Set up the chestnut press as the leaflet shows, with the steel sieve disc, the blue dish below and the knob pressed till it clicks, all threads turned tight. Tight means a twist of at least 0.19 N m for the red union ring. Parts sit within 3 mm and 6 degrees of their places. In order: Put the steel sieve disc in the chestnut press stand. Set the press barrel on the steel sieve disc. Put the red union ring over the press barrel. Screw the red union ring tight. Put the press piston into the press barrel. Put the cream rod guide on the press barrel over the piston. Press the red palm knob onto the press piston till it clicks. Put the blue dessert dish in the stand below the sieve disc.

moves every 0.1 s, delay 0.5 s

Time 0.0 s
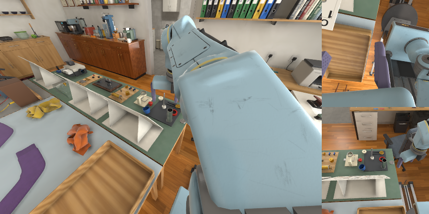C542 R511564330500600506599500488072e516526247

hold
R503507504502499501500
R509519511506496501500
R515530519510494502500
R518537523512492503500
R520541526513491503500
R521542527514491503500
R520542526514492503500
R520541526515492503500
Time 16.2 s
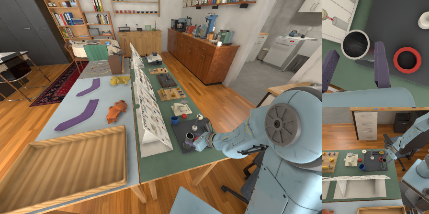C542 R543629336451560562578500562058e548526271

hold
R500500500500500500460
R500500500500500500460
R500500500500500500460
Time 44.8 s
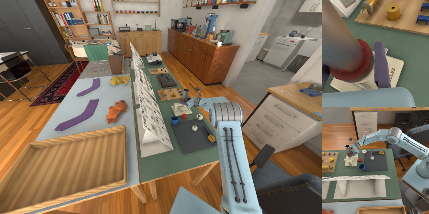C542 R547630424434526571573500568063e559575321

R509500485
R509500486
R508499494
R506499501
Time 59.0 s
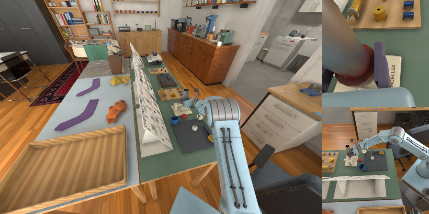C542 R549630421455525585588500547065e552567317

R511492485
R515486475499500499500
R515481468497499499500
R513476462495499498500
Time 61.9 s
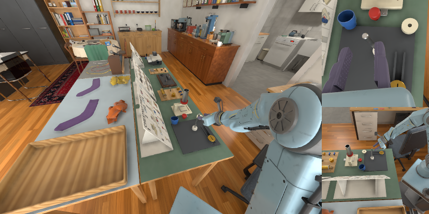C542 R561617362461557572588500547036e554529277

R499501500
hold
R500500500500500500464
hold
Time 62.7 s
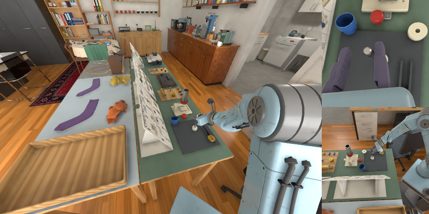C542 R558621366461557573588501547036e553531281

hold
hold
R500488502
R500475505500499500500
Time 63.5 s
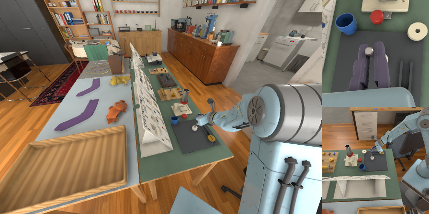C542 R558619366461557572588501547009e553531279

R500460532505493503500
R500460532505494503500
R500460531504494503500
R499460531504494503500
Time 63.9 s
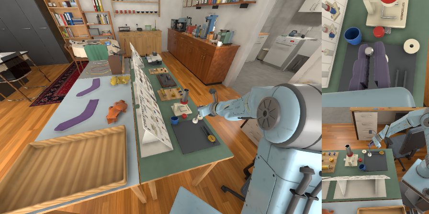C542 R558602376454553572585501553009e554529277

R500462530505494502500
R501466526504495502500
R501473521503496502500
R500482514503497502500
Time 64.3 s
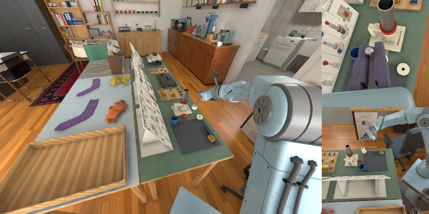C542 R557586388446547570580501560009e556532282

R500490507
R500497502
R500499500
hold
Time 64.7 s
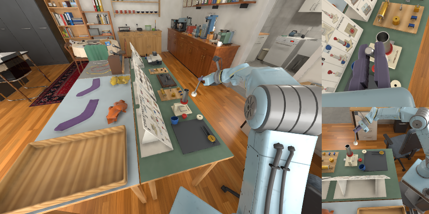C542 R558571400439541568574500567009e559538290

R499500502
R492502508
R485505516e491510513
R481507521
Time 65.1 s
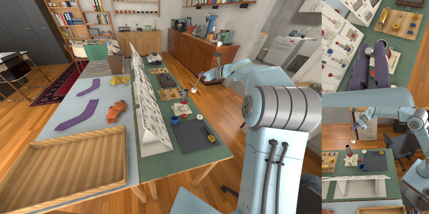C542 R557569402438540568574500568009e560539292

R482507520
R487506514501500500500
R491506509
R496505504
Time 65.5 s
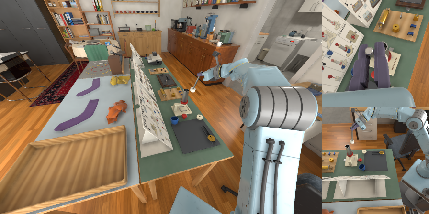C542 R554570405438540567574500568009e558541295

R498506501
R498505502497500498500
R497503503495500496500
R496502504495500495500
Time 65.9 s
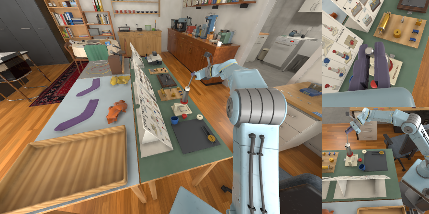C542 R548573412438540568574499568009e556546300

R497501505495501495500
R497502505495500496500
R496503505496500496500
R496502505497500496500
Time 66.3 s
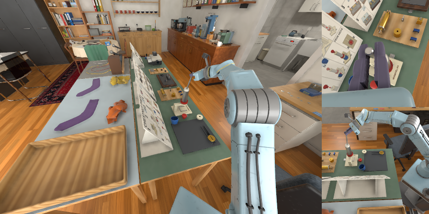C542 R547575413439544566574500568009e555547301

R496501504497500496500
R498501502
R499500501499500499500
hold
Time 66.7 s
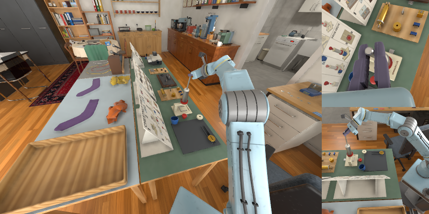C542 R545576415443553563574500567009e553550304

R500500500
R500502499
R500511500
R500523500
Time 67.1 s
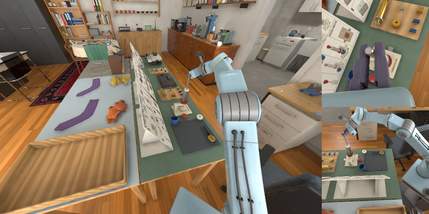C542 R544576416445557561574499568009e552552306

R500530500
R500532500
R500533500
R500531500
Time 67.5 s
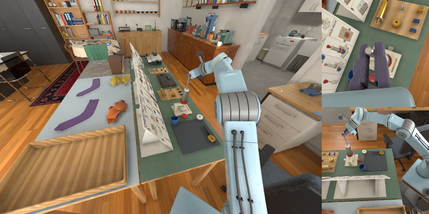C542 R544578416445557561574499568009e552552306

R500525500
R500518500
R501512499
R501509500
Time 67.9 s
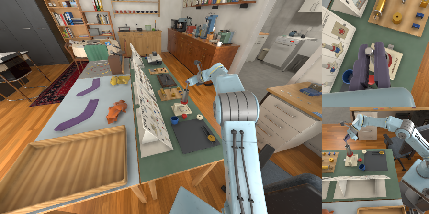C542 R544594416445557561574499568009e551553307

R500505500
R500503500
hold
hold
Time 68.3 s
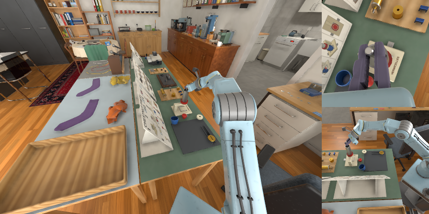C542 R544601416445557561574499568009e552554308

R500503501499500500521
hold
hold
hold
hold
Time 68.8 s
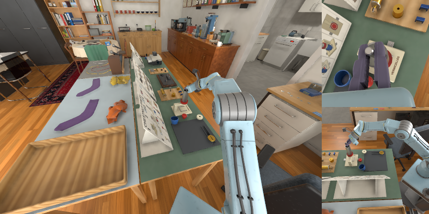C542 R544601416445556561574499568009e552555308

hold
hold
hold
R508496494
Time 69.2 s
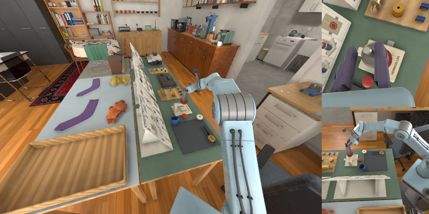C542 R544602416445557561574500568030e552555309

R518493486500500500530
R526499478501504500500e505482484
R528511474501508500500
R528525473500512500500
R529535474500515501500
R527540476500516501500
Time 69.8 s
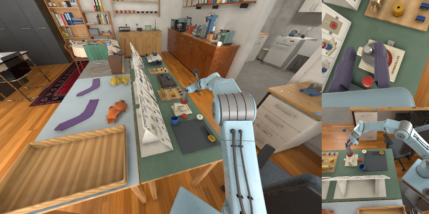C542 R547601414445557561574500567030e554552306

R527541475500516500500
R527542475500516500500
R527541475500516500500e497504505
R527540475500516500500
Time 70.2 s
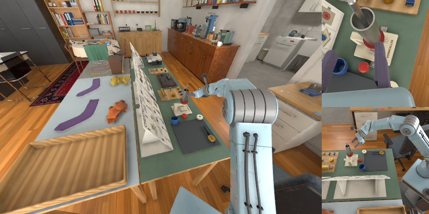C542 R560610402455556570584500554060e555545299

R525536477501515500500
R520530482500512500500
R514520488500509500500
R507510494
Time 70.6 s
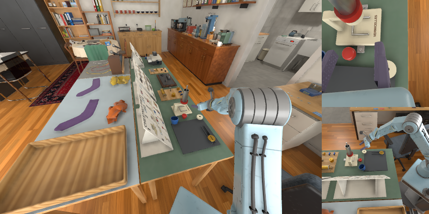C542 R571626393471555578594500535060e556545299

hold
R500500500
hold
R499501501
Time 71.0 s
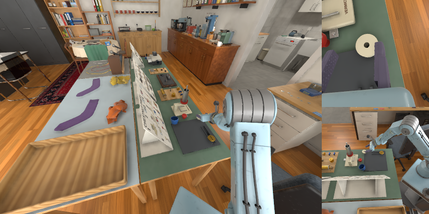C542 R581641383488554583599500514060e554549303

R497507507
R495513513
R495514514
R495511511
R496508508
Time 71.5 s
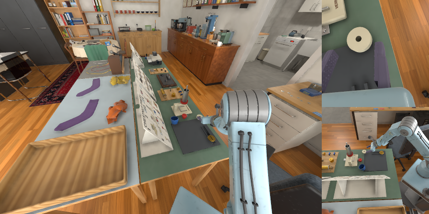C542 R582642383489554583599500513060e554549304

R497506506
R498505505
R498505505
R498503503
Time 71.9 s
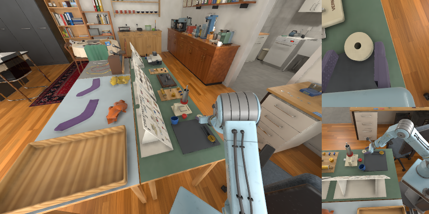C542 R579647388489555583599500514060e553555308

hold
hold
R501500500500500500460
R501500500500500500460
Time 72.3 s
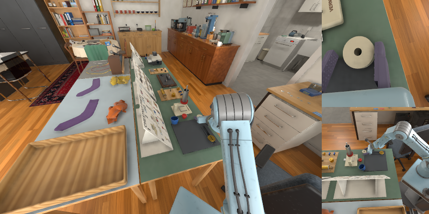C542 R578649391489554583599500514060e552557310

R500500500500500500460
R500500500500500500460
R500500500500500500490
R500500500500500500490
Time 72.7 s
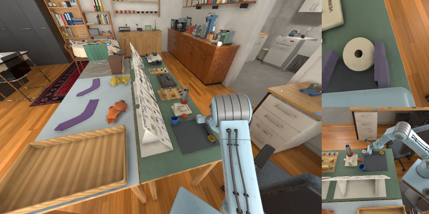C542 R578650391489554583599500514056e552557310

R500500500500500500490
R500500500500500500490
hold
hold
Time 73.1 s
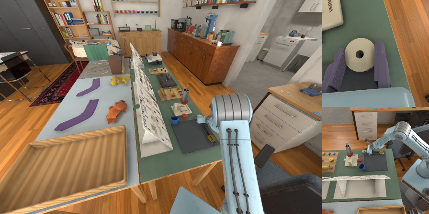C542 R578650391489554583599500514042e552557310

hold
hold
R500500500500500500518
hold
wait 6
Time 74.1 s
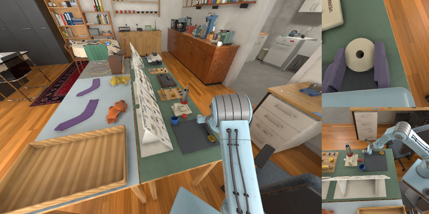C542 R578650391489554583599500514042e552557310

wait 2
R504492491
R507484483
R507481480
R504485484
R502491491
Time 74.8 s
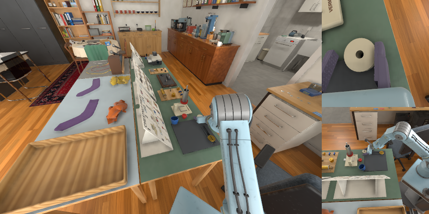C542 R578650391489554583599500514060e552557310

hold
hold
R499509509
R497516517
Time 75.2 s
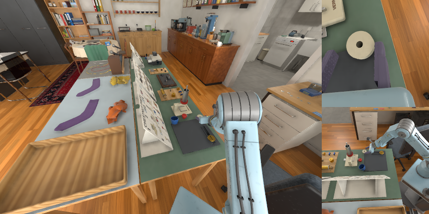C542 R580644384489554583599500514060e554550304

R496517516
R497510510
R497507508
R496507507
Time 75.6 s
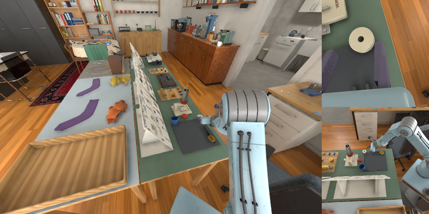C542 R581643385489554583599500514060e554551305

hold
R499501501
hold
R500500500500500500460
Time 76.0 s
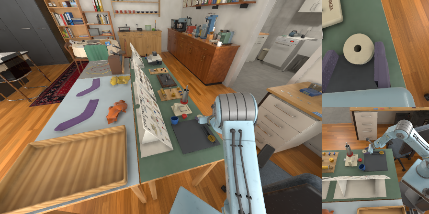C542 R580648389489554583599500514060e553556310

R500500500500500500460
R501500500500500500460
R501500500500500500460
R500500500500500500490
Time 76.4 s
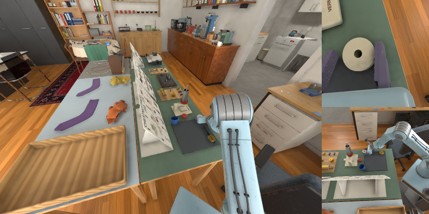C542 R579650391489554583599500514060e553557310

R499500500500500500490
R500500500500500500490
hold
hold
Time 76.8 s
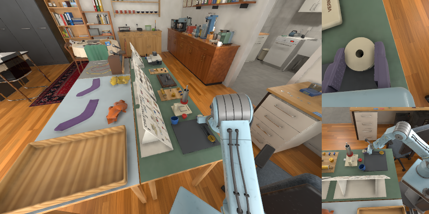C542 R579650391489554583599500514042e553557310

hold
hold
hold
R500500500500500500518
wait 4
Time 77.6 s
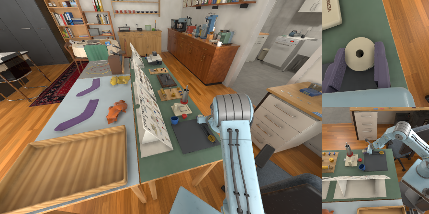C542 R579650391489554583599500514041e553557310

hold
hold
hold
R503492491
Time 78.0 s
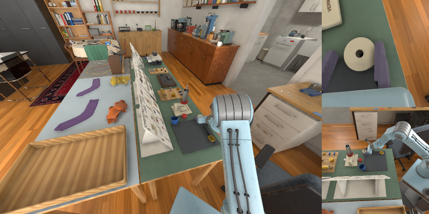C542 R579650391489554583599500514060e553557310

R507484483
R507481481
R505486485
R503491491
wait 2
R498509509
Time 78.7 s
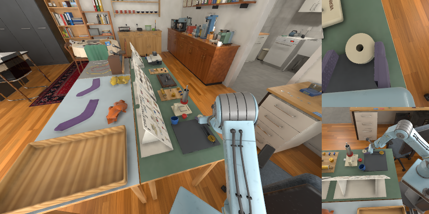C542 R581645386489554583599500513060e554552306

R497516517
R496516516
R497509510
R497507508
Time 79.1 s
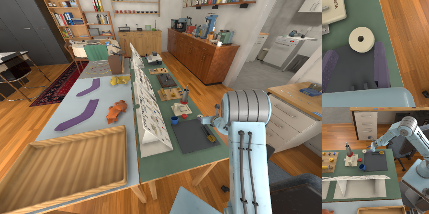C542 R582642383489554583599500514060e555550304

R496507507
R497504504
R499501501
hold
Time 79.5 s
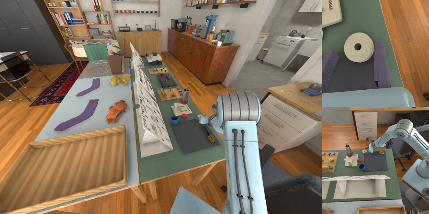C542 R580648389489554583599500514060e554555309

R500500500500500500460
R500500500500500500460
R500500500500500500460
R500500500500500500460
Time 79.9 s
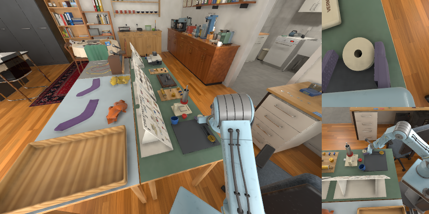C542 R579650391489554583599500513060e553557310

R500500500500500500490
R500500500500500500490
R500500500500500500490
hold
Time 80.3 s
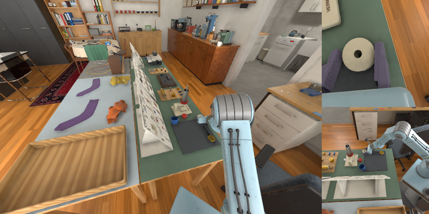C542 R579650391489554583599500513042e553557310

hold
hold
hold
R500500500500500500519
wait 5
